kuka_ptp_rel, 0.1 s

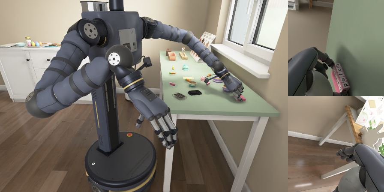R joints 22 53 -6 118 48 -89 25, 509 -353 168, 0 0 -100, 100 0 0, 96, tips 15 -12 123, 21 106 124, 4 106 125, -13 107 122, -28 104 102. L joints 63 63 -91 85 46 -12 -19, 633 390 13, 57 36 -74, -53 85 0, 34, tips 13 -13 124, 14 -79 125, 6 -45 63, -10 -43 56, -22 -42 51. Torso joints 626. Base. Camera 715 -688 472, -53 73 -44, 81 59 0

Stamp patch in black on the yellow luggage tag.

R: PTP_REL {A1 -0.07, A2 0.04, A3 0.08, A4 0.06, A5 0.04, A6 0.01, A7 0.01}
L: PTP_REL {A1 0.88, A2 0.92, A3 0.02, A4 1.64, A5 0.57, A6 -1.21, A7 0.06}
L: GRIP(18.8)
L: SET_thumb({thumb_x 0.7, thumb_y 1.9, thumb_z 0.4})
L: SET_index({index_x -0.1, index_y -1.1, index_z 0.4})
